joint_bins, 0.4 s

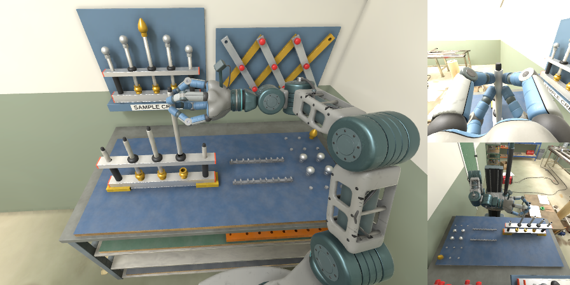R joints 60 -69 17 92 -74 -1 117, 499 238 399, 11 99 -7, 70 -13 -71, 21, tips 0 -20 155, 19 0 156, 0 20 156, -20 0 156. Torso joints 586. Base. Head -4 43. Camera 23 158 683, 73 -5 -68, -6 -100 0

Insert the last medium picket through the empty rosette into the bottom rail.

130 126 130 134 128 126 120 9 128 128 128 128 128 128 128 128 128 128 128 128 128 128 128 128 128 128
